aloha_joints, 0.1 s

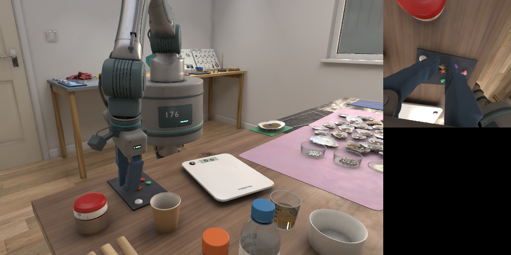R joints 21 59 81 -8 47 -122, 590 -245 39, -15 -5 -99, -95 -27 16, 18. Torso joints 206. Base. Camera 1151 -275 346, -90 31 -31, 33 94 0
[0.371, 1.026, 1.417, -0.137, 0.827, -2.123, 0.20, 0.206, 0.000, 0.000, 0.000]

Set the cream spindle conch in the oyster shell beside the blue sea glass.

[0.372, 1.020, 1.419, -0.136, 0.834, -2.124, 0.16, 0.206, 0.000, 0.000, 0.000]
